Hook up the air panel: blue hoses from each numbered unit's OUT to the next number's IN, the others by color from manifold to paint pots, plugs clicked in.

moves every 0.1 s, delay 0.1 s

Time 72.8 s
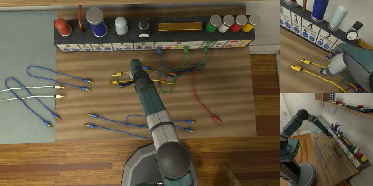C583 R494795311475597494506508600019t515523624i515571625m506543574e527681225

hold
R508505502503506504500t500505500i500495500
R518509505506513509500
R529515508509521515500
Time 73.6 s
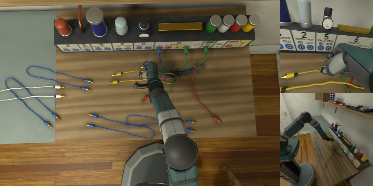C583 R511804318448580530548498587011t515528624i516565625m506544574e534689232

R523512506508514514500
R513507503505507507500t499497501
Rt500499501
hold
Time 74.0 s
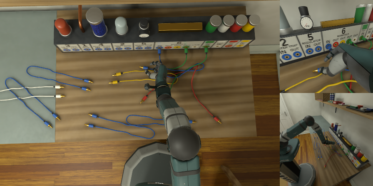C583 R517807320442569543559499580013t515527624i516566625m506543575e536694236

R501499500500500500500
R500500501t500506500i499497501
R498499501498497496500
R496499502496493490500t500506500i500496500
R493498504494488484500t500505500i501493500
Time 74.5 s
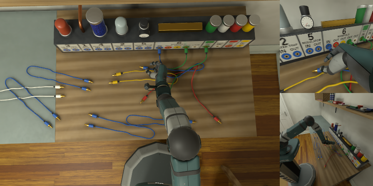C583 R516807320445574539556497583006t515532625i515564626m506543575e536693235

R491498505492484480500t500505500i501493500
R490498505491482479500t500504500i501494500
R491498504491482481500t500504499i500495499m500500499
R493502503493486486500t501511496i502489496m500500497
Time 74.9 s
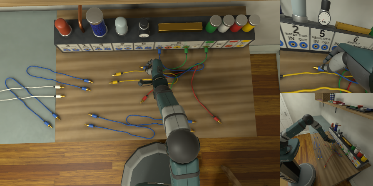C583 R513808321462591518533495594000t515537624i516556626m506543575e535691233

R495506501496491492500t500501500i500499500m499500500
R498506500m500500501
R499503500500499499500i499503501
R500506501
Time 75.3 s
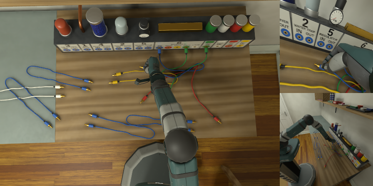C583 R512810321468594512525497597000t515538624i516555626m506543574e534692234

R498510503
R494509509500499500500
R490502514
R491493512
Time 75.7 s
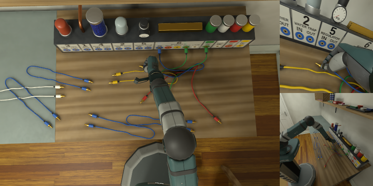C583 R510812325468594511524496597000t515538624i516556626m506543574e533696236

R495486508t500494500i499506500
R498487503500500500500t500487500i499512500
Rt500489500
hold
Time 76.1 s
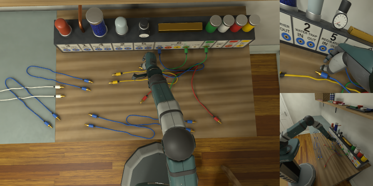C583 R509808326467594511523497597010t515529624i515565625m506544575e532694235

Ri500502500
hold
hold
hold
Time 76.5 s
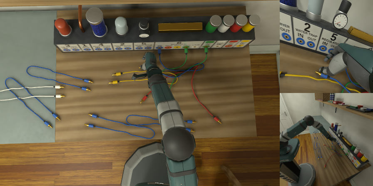C583 R509808326467594511523497597014t515526624i515567626m506544575e532694235

R504499494501503502500
R508499487501505504500
R509498484501506505500
R508499486501505504500
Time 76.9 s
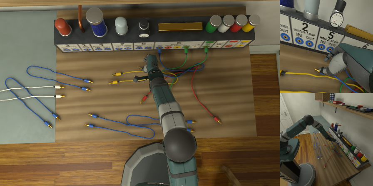C583 R511808322464592514529497596014t515526624i515567626m506544575e533691234

R505500492
R502500497500501501500
R501500500
hold
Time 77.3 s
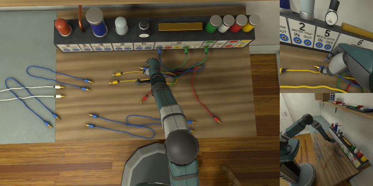C583 R512808320462591516532497595014t515526624i515567626m506544575e534690233

hold
hold
R500508502
R500517504
R500520503
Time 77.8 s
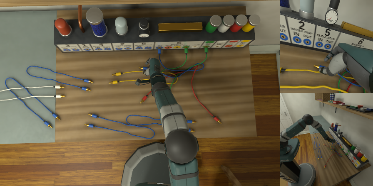C583 R512811321462591515532497595014t515526624i515567626m506544575e534693235

R500517501
R501509500
R501504500t500502500i500499500
R501504504500500500500t500506499i501494499m500500499
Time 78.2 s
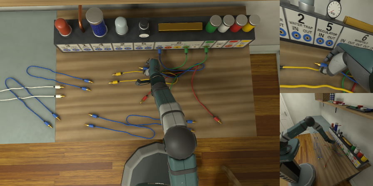C583 R512815321462591516532497595013t516527624i515567626m506544575e534696236

R501503507t499504500i500496500m499500500
R501504507t500506499i500495499m500500499
Rt500513497i501490497m500500497
Rt501521494i502484494
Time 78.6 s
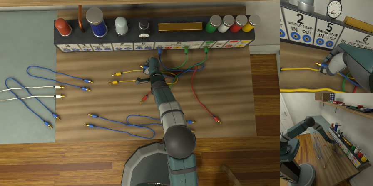C583 R512815323462591515532497595007t516529624i516560624m506544573e534697237

R502503501501501501500t499503499i500499500m500500501
R503503500502506506500t500507498i501495499m500500499
R504503499504511511500t500512496i502490497m500500497
R503504498507515517500t500511497m500500497
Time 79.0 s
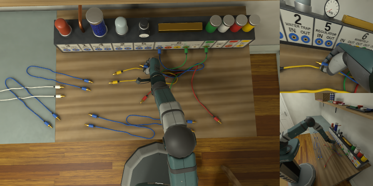C583 R512815323457588521539497592004t517532623i516558624m506544571e534697237

R503505498510516520500t500509498i501492498m500500497
R503505497510514520500t499506499i500495499m500500497
R502505497509511517500i500494498m500500497
R501504498506506510500t501513496i502487495m500500497
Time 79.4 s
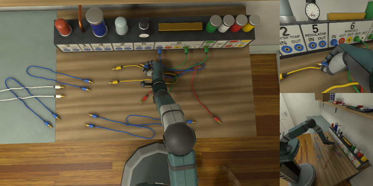C583 R513815323442570542557499582003t515533623i516559625m506544567e534702239

Rt501516495i502484494m500500497
R500502500500501501500
Rm500501498
Rm500501498
